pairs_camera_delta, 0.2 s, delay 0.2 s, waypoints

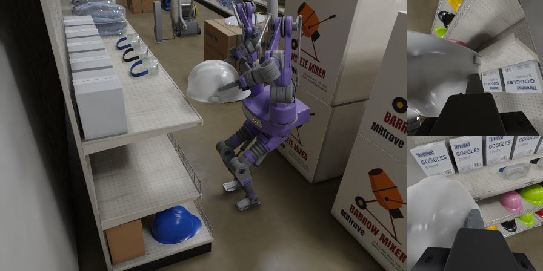R 62 -340 1610, -85 50 14, -7 -37 93, 0. L 80 -210 1441, -79 22 58, -43 48 -76, 0. Camera 1559, 2 -83 -56

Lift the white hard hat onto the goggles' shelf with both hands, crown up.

R: position x=-82 y=-4 z=-46 rotation rx=-0.9 ry=-3.6 rz=-2.0 | L: position x=-91 y=-13 z=-33 rotation rx=+1.0 ry=+1.2 rz=+1.4 grip=+1
